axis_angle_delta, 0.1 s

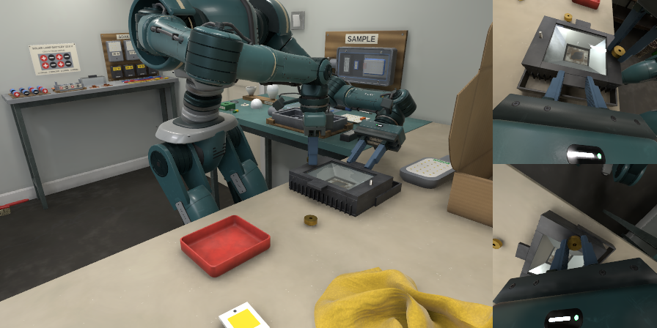R 376 -60 67, 1 0 -100, -50 87 -1, 24. L 475 1 51, -19 -80 -58, -97 23 0, 39. Base. Camera 727 -795 375, -56 74 -37, 80 59 -3

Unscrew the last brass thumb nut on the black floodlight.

right position: -0.1 -0.1 -0.1; rotation: -0.04 0.01 1.00 28.2; gripper: 0.1
left position: 0.0 0.0 0.0; rotation: -0.76 -0.15 0.64 0.2; gripper: 0.0
base: 0.0 0.0 0.0
